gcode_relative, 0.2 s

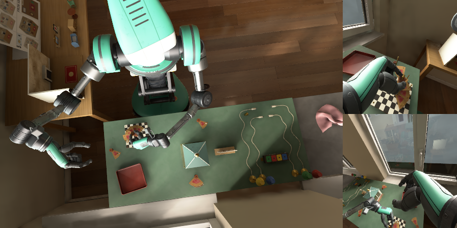R 520 -273 1257, -4 74 -67, 100 6 1, 28, tips 15 17 124, 15 76 126, 6 43 74, -10 40 66, -21 39 59. L 431 -161 900, -61 -44 -66, -60 80 2, 8, tips 15 -28 124, 16 -58 126, 6 -45 62, -10 -43 55, -22 -42 50. Base. Camera 543 55 2022, -18 2 -98, 12 99 0

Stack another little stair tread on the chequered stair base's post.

T1 G91 G1 X0.0 Y0.0 Z0.0 A0.0 B0.0 C0.0 S27.5
T2 G91 G1 X0.2 Y0.0 Z-3.9 A0.0 B0.0 C0.0 S0.0
